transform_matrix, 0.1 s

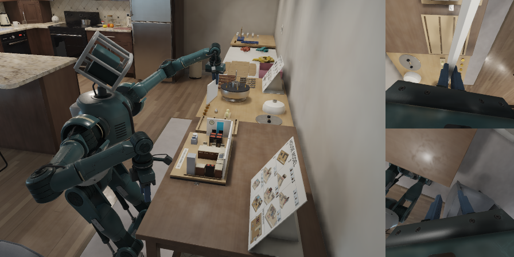R 351 -358 188, 0 1 -100, 61 -79 -1, 39. L 464 564 318, 3 24 -97, -98 19 2, 8. Base. Camera 669 -1097 855, -18 87 -46, 98 21 1
right matrix: 0.792 0.610 -0.002 0.351 0.610 -0.792 0.007 -0.358 0.003 -0.007 -1.000 0.188; gripper: 0.039
left matrix: -0.192 -0.981 0.029 0.464 -0.952 0.193 0.239 0.564 -0.240 0.018 -0.971 0.318; gripper: 0.008
base: 0.000 0.000 0.000

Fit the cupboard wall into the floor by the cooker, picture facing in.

left matrix: -0.333 -0.941 0.049 0.472 -0.918 0.336 0.209 0.503 -0.214 0.024 -0.977 0.317; gripper: 0.005
